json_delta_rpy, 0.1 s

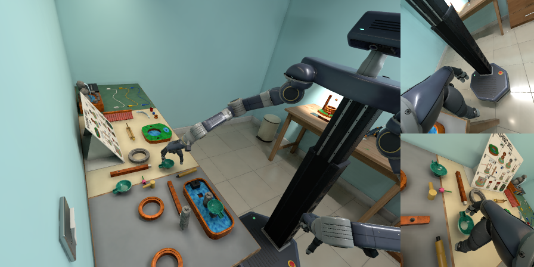R 561 -411 85, 0 0 -100, 77 -63 0, 82, tips 15 -2 124, 24 95 125, 7 95 126, -10 40 66, -21 39 60. L 294 213 151, -2 0 -100, 85 52 -1, 80, tips 15 1 124, 24 -94 126, 7 -94 126, -10 -40 66, -21 -39 59. Base. Camera 904 294 789, -48 -69 -55, -86 49 14

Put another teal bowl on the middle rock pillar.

{"right": {"position": {"x": 2.0, "y": -10.9, "z": -1.8}, "rotation": {"roll": -0.2, "pitch": 0.4, "yaw": -1.2}}}
